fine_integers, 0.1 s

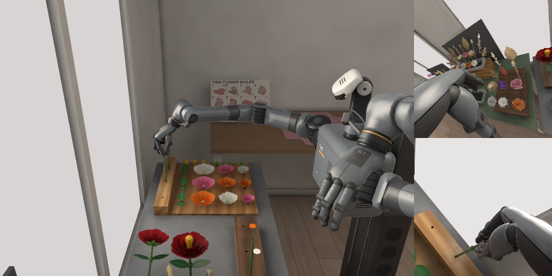R 744 -314 200, 0 0 -100, 97 22 -1, 0, tips 16 38 124, 24 51 125, 6 52 124, -13 40 63. L 300 478 472, 0 0 -100, -82 -58 -1, 96, tips 17 13 122, 29 -106 123, 6 -107 125, -18 -107 121. Base. Camera 594 1067 910, -3 -91 -42, -100 4 -1
74392,-31421,19993,-19576,-24564,94,0,1616,3758,12382,2378,5068,12492,560,5228,12445,-1318,4015,6266,29962,47814,47174,-27836,14442,-40,9600,1686,1264,12196,2906,-10597,12349,560,-10689,12460,-1799,-10703,12099,0,0,0

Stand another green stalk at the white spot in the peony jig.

74314,-31457,21478,-19578,-24564,99,20,1669,4168,12283,2395,4747,12386,560,5074,12378,-1316,4112,6159,29946,47825,47174,-27836,14442,-43,9600,1684,1264,12196,2906,-10597,12349,560,-10689,12459,-1799,-10703,12099,4,0,2
